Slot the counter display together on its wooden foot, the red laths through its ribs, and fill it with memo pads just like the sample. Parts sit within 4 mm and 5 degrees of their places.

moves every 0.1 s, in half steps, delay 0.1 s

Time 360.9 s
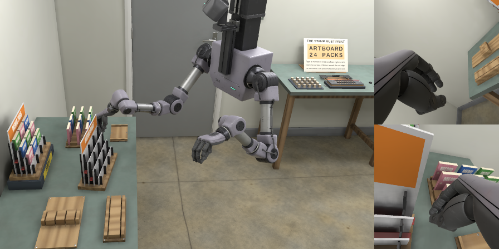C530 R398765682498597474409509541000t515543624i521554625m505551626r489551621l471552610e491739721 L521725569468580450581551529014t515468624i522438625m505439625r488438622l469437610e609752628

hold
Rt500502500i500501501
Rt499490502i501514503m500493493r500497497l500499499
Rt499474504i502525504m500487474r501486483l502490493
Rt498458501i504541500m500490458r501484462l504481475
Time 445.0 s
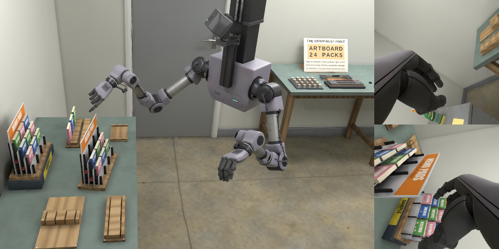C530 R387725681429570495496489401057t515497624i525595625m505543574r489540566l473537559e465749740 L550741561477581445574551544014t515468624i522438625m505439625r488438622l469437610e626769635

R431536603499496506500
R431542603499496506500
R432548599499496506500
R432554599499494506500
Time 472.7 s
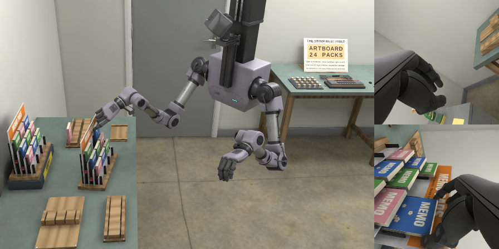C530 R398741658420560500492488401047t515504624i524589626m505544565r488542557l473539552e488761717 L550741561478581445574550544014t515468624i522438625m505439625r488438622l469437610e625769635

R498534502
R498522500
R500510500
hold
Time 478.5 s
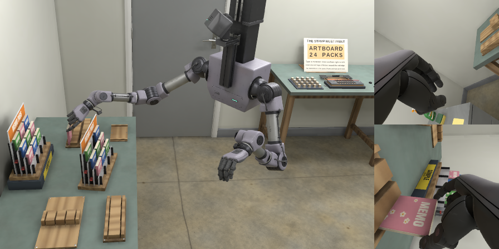C530 R349769699421561488507490401051t515502624i525592626m505543574r489540566l473538559e460744755 L550741561478581445574550544014t515468624i522438625m505439625r488438622l469437610e625769635

Rt500506500
Rt500501500i500501500
Rt500505500i500496500l500500499
Rt500507500i499492500m500500497r500500497l500500497
hold
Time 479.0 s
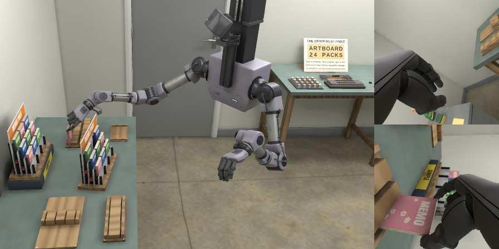C530 R349769699421561488507490401047t515504624i524590626m505543574r489540566l473538559e460744755 L550741561478581445574550544014t515468624i522438625m505439625r488438622l469437610e625769635

Rt500509500i499492500m500500497r500500497l500500498
Rm500500497r500500497l500500498
Rm500500497l500500498
Rm500500497r500500497l500500498
R500494500
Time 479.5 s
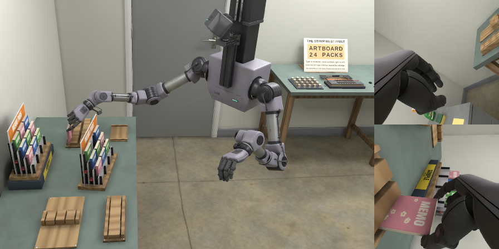C530 R350769699421561488507490401046t514505624i524589625m505544569r489540561l473538555e460744755 L550741561478581445574550544014t515468624i522438625m505439625r488438622l469437610e625769635

R500486500t501509500m500500497r500501498l500501498
R500474500
R500464500
R500460500m500501499r500501499l500501499
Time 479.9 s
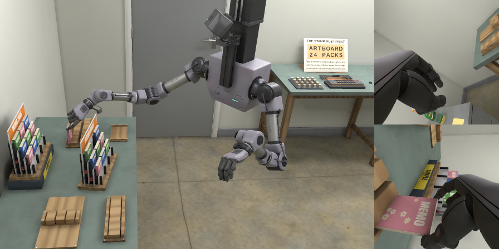C530 R350766699421561488507490401046t514505624i524589625m505544566r488541558l473538553e460744756 L550741561478581445574550544014t515468624i522438625m505439625r488438622l469437610e625769635

R500464500
R500476500
hold
hold
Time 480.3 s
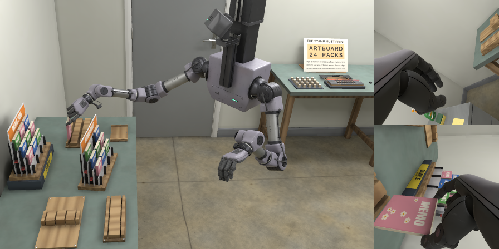C530 R350759699421561488507490401047t514505624i524589625m505545564r488542558l472539552e459742756 L550741561478580445574551544014t515468624i522438625m505439625r488438622l469437610e625769635

hold
R515486496
R535468493
R562448489500502500500
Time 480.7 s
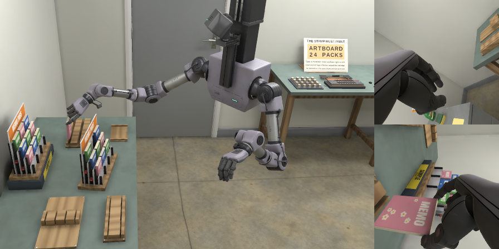C530 R351757699421561488507490401047t514505624i524589625m505545564r488542558l472539552e459743757 L550741561478580445574551544014t515468624i522438625m505439625r488438622l469437610e625769635

R583434485500502502500t502508500
R594426482500502502500
R600424481498504502500
R600428479498504500500
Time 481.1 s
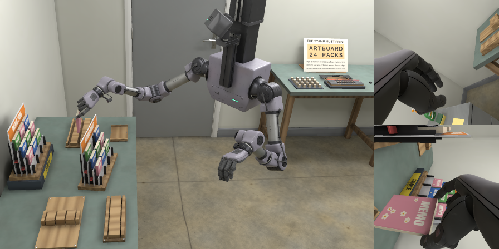C530 R368744696420560490506490401047t515505624i524589625m505545564r488542558l472539552e464746768 L550741561478581445574550544014t515468624i522438625m505439625r488438622l469437610e625769635

R603430476500504500500
R600436469500504500500
R599438461498504500500
R597442446498506498500
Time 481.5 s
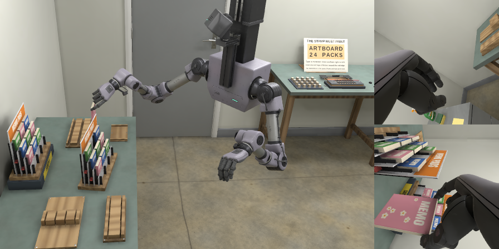C530 R390729691420559492502490401047t516505624i524589625m505545564r488542558l472539552e467749769 L550741561478581445574550544014t515468624i522438625m505439625r488438622l469437610e625769635

R587450433500506498500
R569462410500508498500
R547478394500508498500
R523494380501506496500
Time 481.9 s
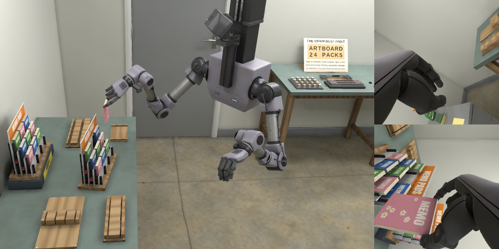C530 R408718677420559495498488401047t516505624i524589625m505545564r488542558l472539552e476758733 L550741561478580445574550544014t515468624i522438625m505439625r488438622l469437610e625769635

R497508378503506496500
R479516389502506498500
R474518409500504500500
R478516436
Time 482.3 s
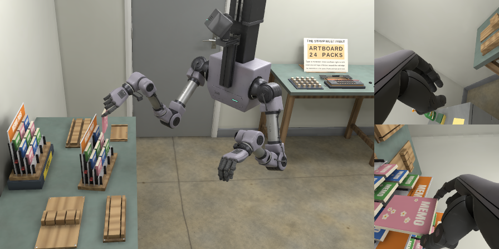C530 R408719653421562499492489401047t516505624i524589625m505545564r488542558l472539552e490752702 L550741561478580445574550544014t515468624i522438625m505439625r488438622l469437610e625769636

R482512459
R486510472500500500500
R488508476
R488508476
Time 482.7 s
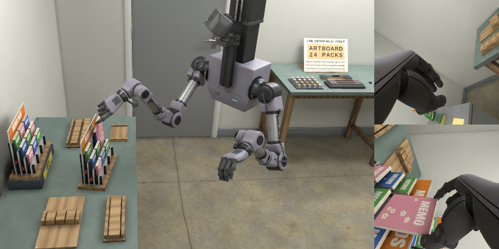C530 R404722643421562500491489401047t516505624i524589625m505545564r488542558l472539552e490748697 L550741561478581445574550544014t515468624i522438625m505439625r488438622l469437610e625769635

R487508478t499508500
R485510481500502500500
R483512489
R483514495
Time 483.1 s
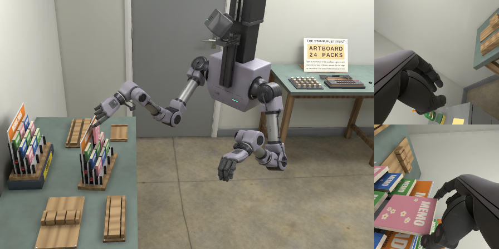C530 R401724638422562501490489401047t514505624i524589625m505545564r488542558l472539552e490746696 L550741561478580445574550544014t515468624i522438625m505439625r488438622l469437610e625769635

R482516499t502508501
R486514500
R490508500
hold
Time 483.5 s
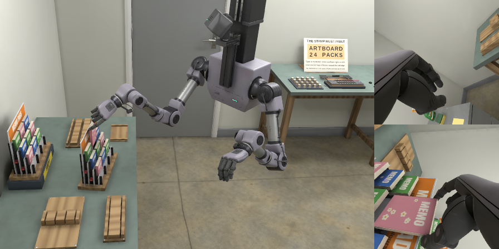C530 R397728637422562501490489401047t515505624i524589625m505545564r488542558l472539552e488746697 L550741561478581445574550544014t515468624i522438625m505439625r488438622l469437610e625769635

hold
R500500500
hold
R500502500
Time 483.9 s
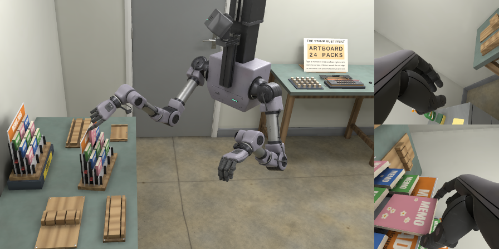C530 R397728637422562501490489401047t515505625i524589625m505545564r488542558l472539552e487746697 L550741561478581445574550544014t515468624i522438625m505439625r488438622l469437610e625769635

R498508500500500502500
R498518500502500502500
R498528500502500502500
R500530498
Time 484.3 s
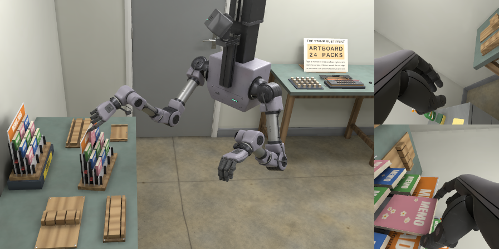C530 R396730637421561501490489401047t515505625i524589625m505545564r488542558l472539552e488747698 L550741561478581445574550544014t515468624i522438625m505439625r488438622l469437610e625769635

R500528500
R500522500
R500512500
R500504500
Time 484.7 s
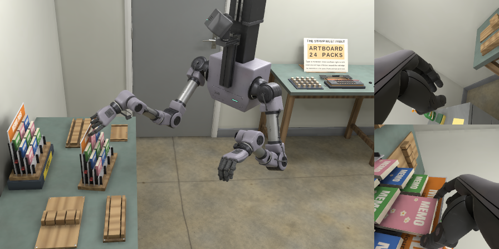C530 R396736637421561501490489401047t515505625i524589625m505545564r488542558l472539552e490750700 L550741561478581445574550544014t515468624i522438625m505439625r488438622l469437610e625769635

hold
hold
R500506500
R500516500
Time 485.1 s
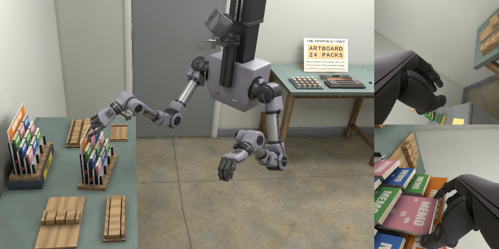C530 R396737637421561501490489401047t515505625i524589625m505545564r488542558l472539552e490750700 L550741561478581445574550544014t515468624i522438625m505439625r488438622l469437610e625769635

R500526500
R498528500
R498520500
R500512500
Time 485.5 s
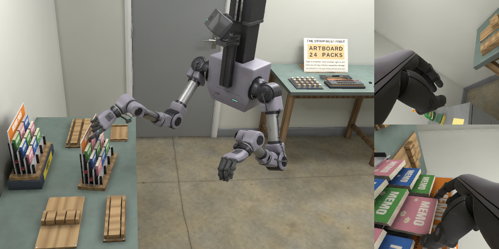C530 R396741637421561501490489401047t515505625i524589625m505545564r488542558l472539552e491752701 L550741561478581445574550544014t515468624i522438625m505439625r488438622l469437610e625769635

R500506500
hold
hold
hold
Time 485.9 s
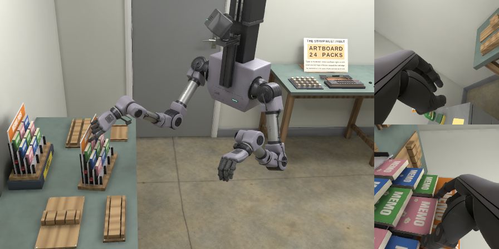C530 R396743637421561501490489401047t515505625i524589625m505545564r488542558l472539552e491753702 L550741561478581445574550544014t515468624i522438625m505439625r488438622l469437610e625769635

Rt501504500i500496500
Rt500499500i500499500
Ri500501500
Rt500499500
Rt500499500i500501500
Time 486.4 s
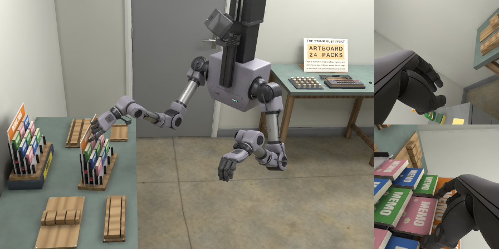C530 R396743637421561501490489401049t514503625i524590625m505545564r488542558l472539552e491753702 L550741561478581445574550544014t515468624i522438625m505439625r488438622l469437610e625769635

Ri500501500
Rt500495500i500504500
Rt500495500
Rt500495500
Rt500499500
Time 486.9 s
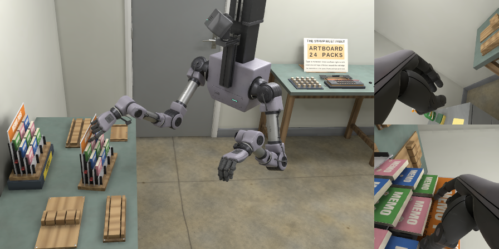C530 R396743637421561501490489401055t514500625i525594625m505545564r488542558l472539552e491753702 L550741561478581445574550544014t515468624i522438625m505439625r488438622l469437610e625769635

hold
Rt501501500
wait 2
R506490501t501501500 Lt500504500i500496500m500495500r500496500l499496500
R512480502 Lt500508500i501493500m500492500r499493500l498493500
R522470503498500498500i500501500m500499503r500499503l500499502 Lt500510500i501490500m500489500r499490500l498492500
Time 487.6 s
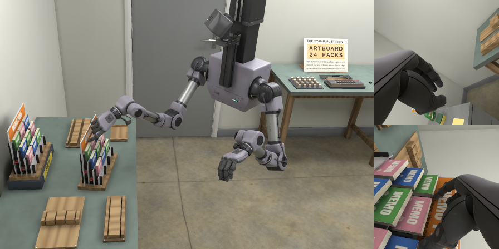C530 R397742637421561501490489401056t515499625i525594625m505545564r488542558l472539552e491753702 L550741561478581445574550544016t515469624i522437625m505438625r488437622l468437610e625769635

R529466511497502495500t500499500m500499506r500499505l500499504 Lt500511500i501489500m500489500r499489500l498490500
R535474534490506488500t500495500i500504500m500500506r500499505l500499505 Lt500511500i501489500m500489500r499489500l498489500
R537488558481508481500t500491499i501507500m500500506r500499505l500499505 Lt500512500i501489500m500489500r499489500l498488500
R537502585473512476500t500490498i501509499 Lt500512500i501489500m500489500r499489500l498490500
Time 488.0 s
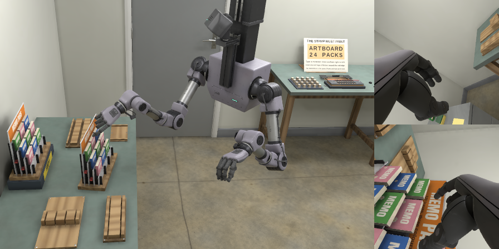C530 R403736641423564500488486402057t515498625i525596625m505544570r489541562l473538556e494754701 L550741561478580445574551544042t515481624i523424625m505424625r487424622l466424610e625769635

R537508603468514473500t500493499 Lt500512500i501489500m500489500r499489500l498493500
R538510607466512472500m500500501r500500501l500500501 Lt500511500i501490500m500489500r499489500l499494499
R540512609466512474500r500500501 Lt500511500i501490500m500489500r499490500l498491497
R538514609465512476500 Lt500511500i501490500m500489500r499490500l498491496
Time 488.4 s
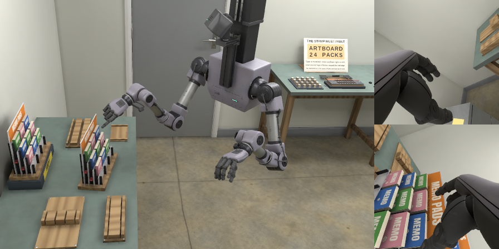C530 R411737660436576490475467409071t515488623i526605624m505544573r489540565l473538559e493764719 L550741561478581445574550544071t515496624i524410625m505410625r485410622l463412609e625769635

R535514599467510479500 Lt500511499i501491500m500490500r499490499l498490495
R529512575474508484500 Lt500509499i501494500m500491500r499491499l498493496
R521510550483504489500 Li501495499
R511506522491502495500 Lr500497500l499494497
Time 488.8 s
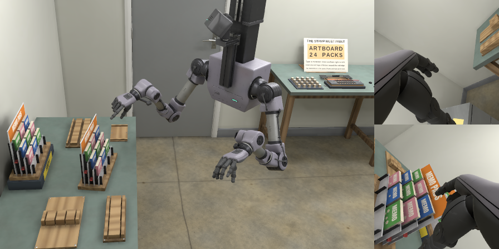C530 R419740680446581477463452420072t515488623i526605624m505544574r489540566l473538559e490770755 L550741562478581445574550544096t515510624i526397625m505396625r484397622l462404606e625769635

hold
R500500500
hold
hold
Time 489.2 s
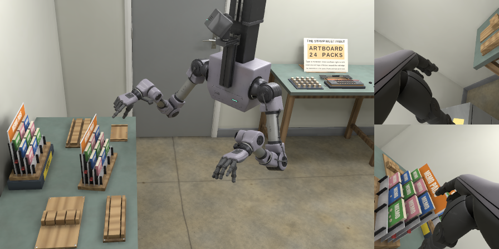C530 R421741683447581474461450423072t515488623i526605624m505544574r489540566l473538559e489768764 L550741561478580445574551544096t515512623i526396625m505394625r484394622l460398603e625769635

hold
L500500500
L502500502
hold
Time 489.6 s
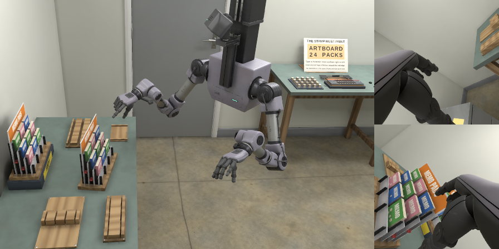C530 R421741683447581474461450423072t515488623i526605624m505544574r489540566l473538559e489768764 L550741561478580445574551544096t515512623i526396625m505394625r484394622l460398603e625769635

hold
hold
hold
hold
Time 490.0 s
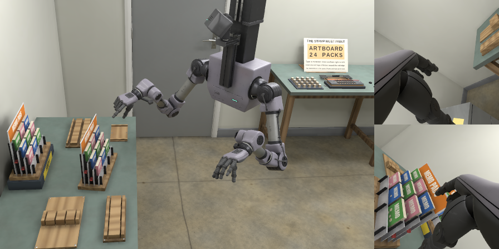C530 R421741683447581474461450423072t515488623i526605624m505544574r489540566l473538559e489768764 L550741562478581445574550544096t515512623i526396625m505394625r484394622l460398603e625769636

hold
hold
hold
hold
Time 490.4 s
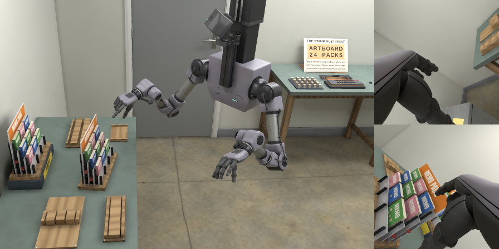C530 R421741683447581474461450423072t515488623i526605624m505544574r489540566l473538559e489768764 L550741562478581445574550544096t515512623i526396625m505394625r484394622l460398603e625769636

hold
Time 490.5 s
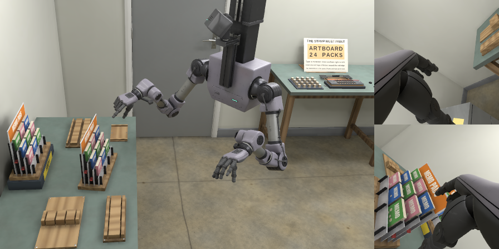C530 R421741683447581474461450423072t515488623i526605624m505544574r489540566l473538559e489768764 L550741562478581445574550544096t515512623i526396625m505394625r484394622l460398603e625769636

hold
hold
hold
hold
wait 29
done
